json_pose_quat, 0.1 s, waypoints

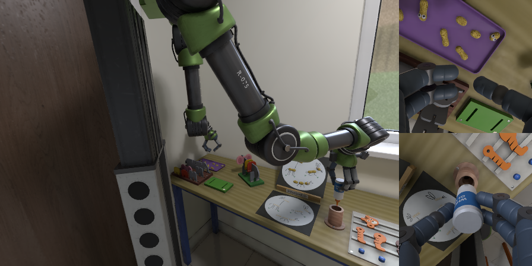R 586 -34 958, 0 0 -100, 1 -100 0, 22, tips 0 -19 145, 12 20 146, -12 20 146. L 177 557 908, 1 0 -100, 94 -35 1, 16, tips 0 17 130, 12 -16 131, -12 -16 131. Base. Camera 61 -604 1381, 3 96 -27, 99 -6 -9
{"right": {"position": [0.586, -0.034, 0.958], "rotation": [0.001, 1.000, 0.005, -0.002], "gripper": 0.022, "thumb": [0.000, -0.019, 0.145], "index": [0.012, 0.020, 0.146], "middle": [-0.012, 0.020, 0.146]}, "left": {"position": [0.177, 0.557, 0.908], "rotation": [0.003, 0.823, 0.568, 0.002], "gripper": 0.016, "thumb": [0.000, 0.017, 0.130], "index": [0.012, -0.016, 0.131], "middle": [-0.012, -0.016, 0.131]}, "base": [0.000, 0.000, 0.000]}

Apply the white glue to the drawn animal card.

{"right": {"position": [0.585, -0.034, 0.913], "rotation": [0.000, 1.000, 0.009, 0.001], "gripper": 0.007, "thumb": [0.000, -0.013, 0.143], "index": [0.012, 0.015, 0.145], "middle": [-0.012, 0.015, 0.145]}, "left": {"position": [0.177, 0.558, 0.908], "rotation": [0.004, 0.826, 0.564, 0.002]}}
